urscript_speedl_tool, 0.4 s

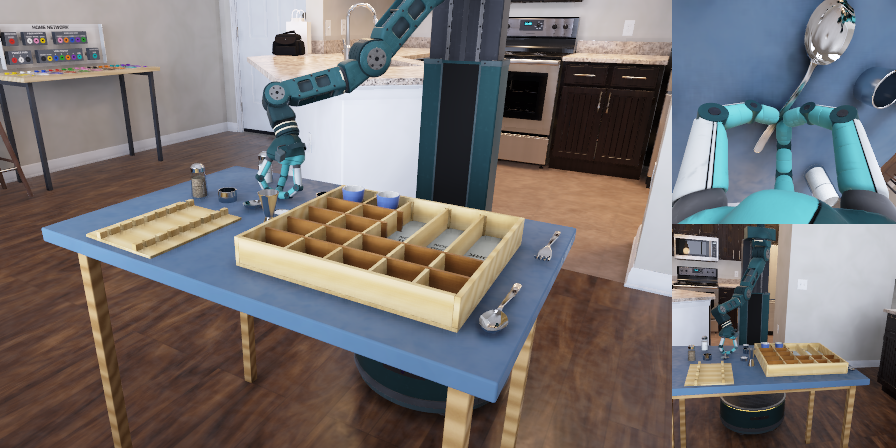R -148 410 1246, -25 97 -8, -79 -16 59, 5, tips 0 -16 136, 7 4 137, -8 4 137. Base. Camera 415, 0 36 93, 100 -1 0

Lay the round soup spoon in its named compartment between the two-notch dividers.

speedl(in_tool([0.012, 0.009, -0.060, 0.00, 0.00, 0.00]), a=5)
rq_move(255)
set_thumb([0.000, 0.000, 0.000])
set_index([0.000, 0.000, 0.000])
set_middle([0.000, 0.000, 0.000])
set_base([0.000, 0.000, 0.000])
